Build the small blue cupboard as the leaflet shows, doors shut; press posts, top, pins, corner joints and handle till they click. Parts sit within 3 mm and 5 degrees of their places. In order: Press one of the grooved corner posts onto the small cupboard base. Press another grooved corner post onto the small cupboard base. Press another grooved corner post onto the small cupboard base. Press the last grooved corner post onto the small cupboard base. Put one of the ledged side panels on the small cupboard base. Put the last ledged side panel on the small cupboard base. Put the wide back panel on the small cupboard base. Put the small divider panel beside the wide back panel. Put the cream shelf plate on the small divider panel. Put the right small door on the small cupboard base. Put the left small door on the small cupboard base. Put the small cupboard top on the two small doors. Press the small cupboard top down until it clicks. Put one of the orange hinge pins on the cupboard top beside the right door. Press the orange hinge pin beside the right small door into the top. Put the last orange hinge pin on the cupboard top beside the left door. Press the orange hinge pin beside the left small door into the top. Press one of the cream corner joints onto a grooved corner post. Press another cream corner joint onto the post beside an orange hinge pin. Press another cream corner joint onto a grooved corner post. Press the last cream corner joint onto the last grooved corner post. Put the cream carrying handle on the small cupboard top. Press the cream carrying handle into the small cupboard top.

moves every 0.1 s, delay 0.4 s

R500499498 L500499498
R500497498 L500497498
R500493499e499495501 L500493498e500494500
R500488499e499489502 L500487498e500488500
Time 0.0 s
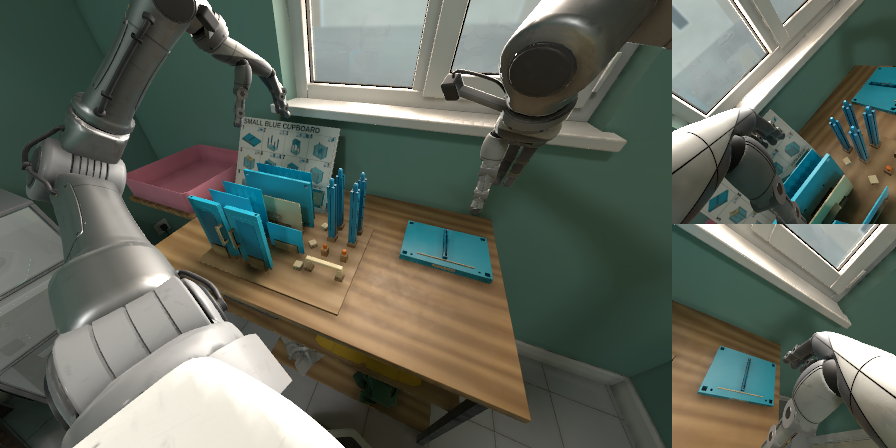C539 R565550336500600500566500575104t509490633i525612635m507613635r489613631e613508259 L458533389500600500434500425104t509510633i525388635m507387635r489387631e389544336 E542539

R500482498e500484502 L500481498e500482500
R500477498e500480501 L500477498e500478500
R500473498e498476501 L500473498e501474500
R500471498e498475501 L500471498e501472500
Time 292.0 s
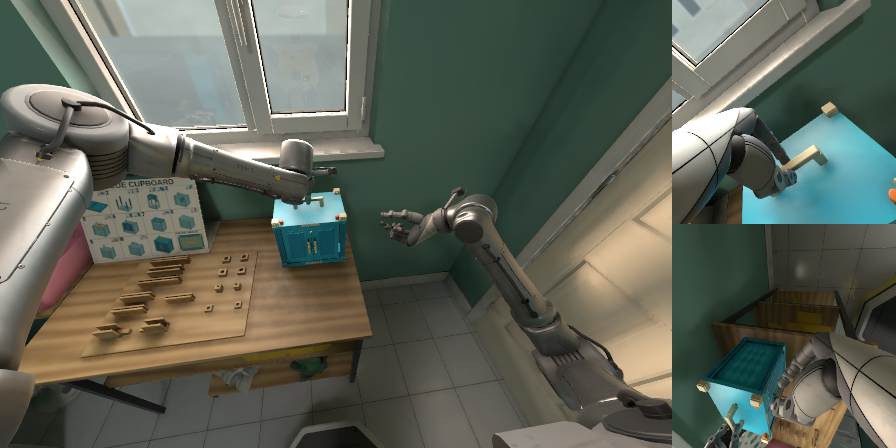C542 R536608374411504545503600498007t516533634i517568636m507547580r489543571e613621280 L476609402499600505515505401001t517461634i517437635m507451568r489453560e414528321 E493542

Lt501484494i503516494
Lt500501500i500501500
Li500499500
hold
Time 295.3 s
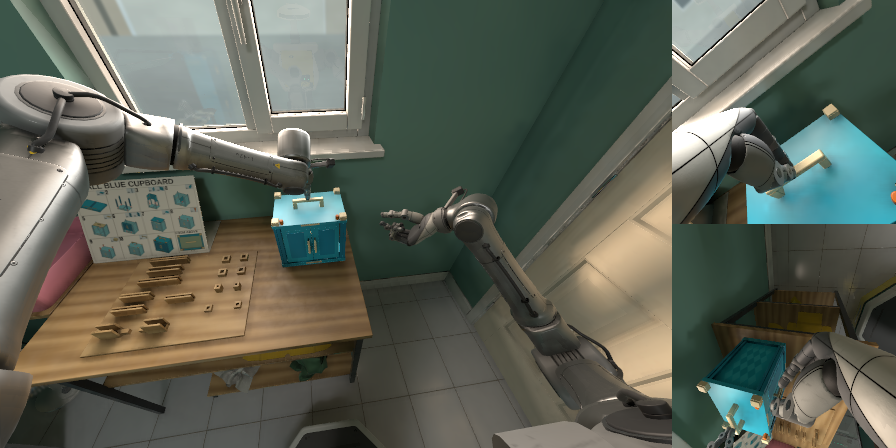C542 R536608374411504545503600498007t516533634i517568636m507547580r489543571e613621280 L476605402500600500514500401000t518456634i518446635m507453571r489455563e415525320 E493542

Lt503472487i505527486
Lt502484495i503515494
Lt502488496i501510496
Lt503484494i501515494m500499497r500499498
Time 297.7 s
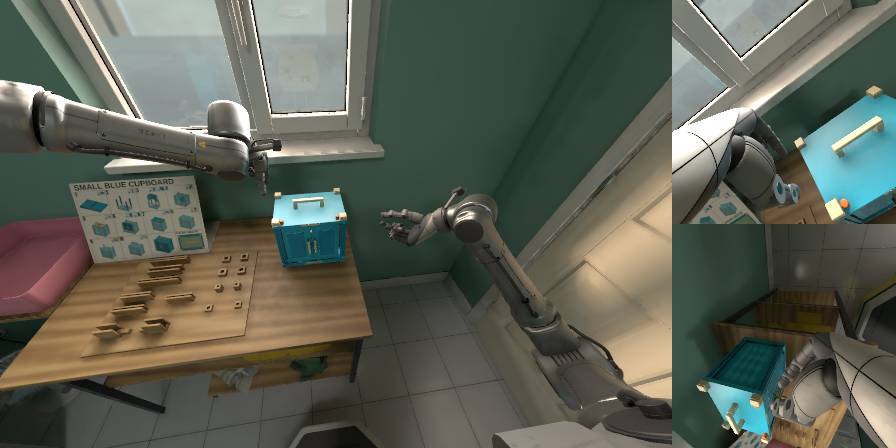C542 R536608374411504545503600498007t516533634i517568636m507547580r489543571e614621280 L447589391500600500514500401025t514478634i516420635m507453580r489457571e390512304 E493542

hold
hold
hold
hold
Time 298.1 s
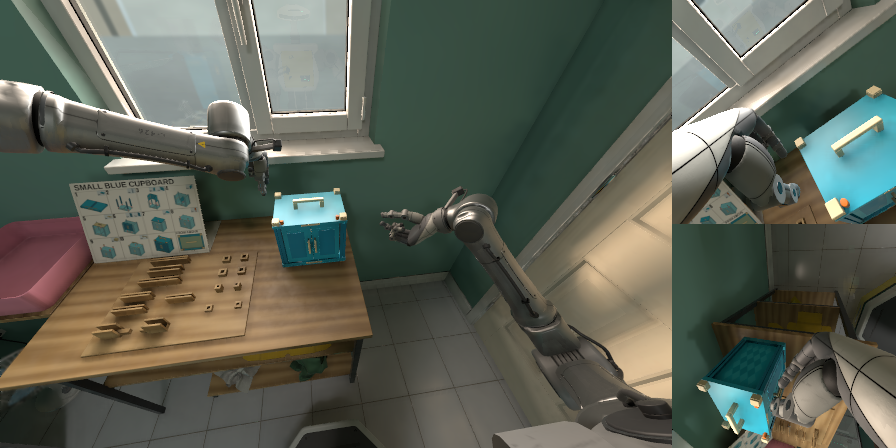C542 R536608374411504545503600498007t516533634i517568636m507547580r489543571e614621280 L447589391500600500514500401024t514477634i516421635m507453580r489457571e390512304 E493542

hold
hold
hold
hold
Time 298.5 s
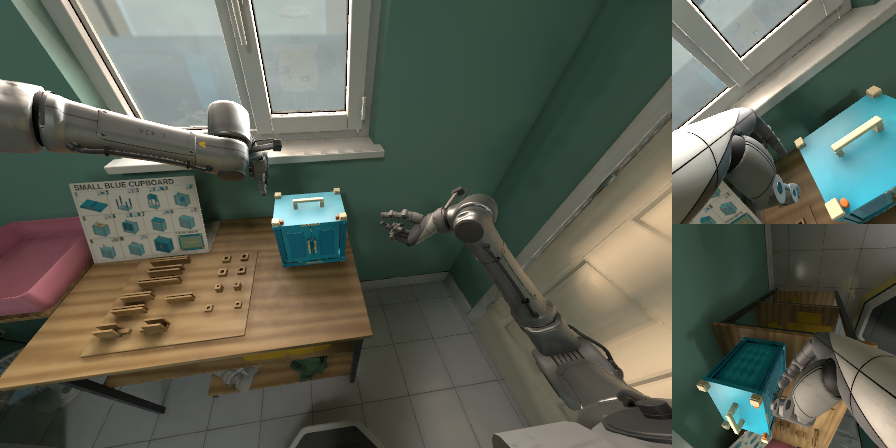C542 R536608374411504545503600498007t516533634i517568636m507547580r489543571e614621280 L447589391500600500514500401024t514477634i516421635m507453580r489457571e390512304 E493542

hold
hold
hold
hold
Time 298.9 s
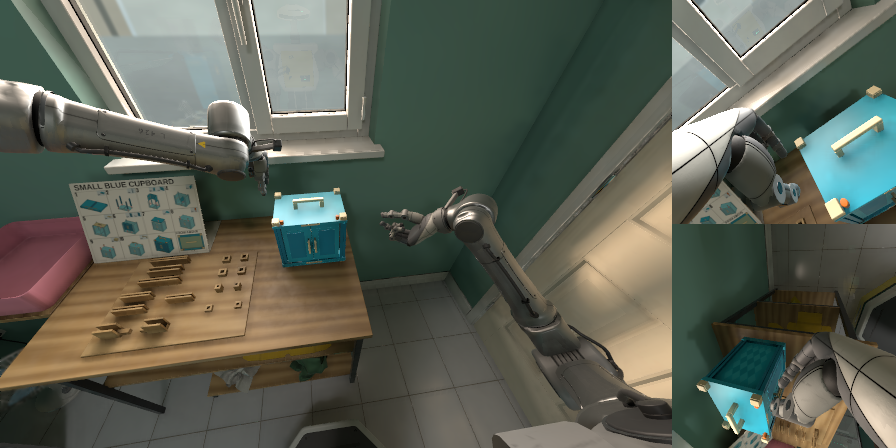C542 R536608374411504545503600498007t516533634i517568636m507547580r489543571e614621280 L447589391500600500514500401024t514477634i516421635m507453580r489457571e390512304 E493542

done
